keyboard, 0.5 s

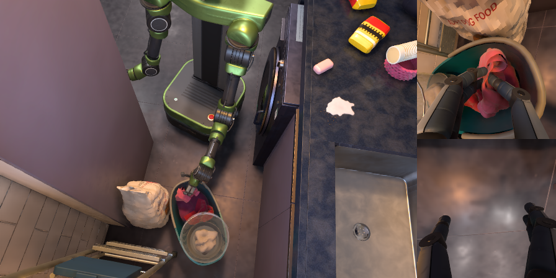R -586 1780 1026, -12 99 -10, -99 -11 10, 126, tips 0 -75 146, 12 74 147, -12 74 147. L -82 1608 384, -41 79 -46, 4 52 86, 0, tips 0 7 146, 12 -7 147, -12 -6 147. Camera 1920, 2 92 40, 100 -2 0

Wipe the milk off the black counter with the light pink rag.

L> r1 w1
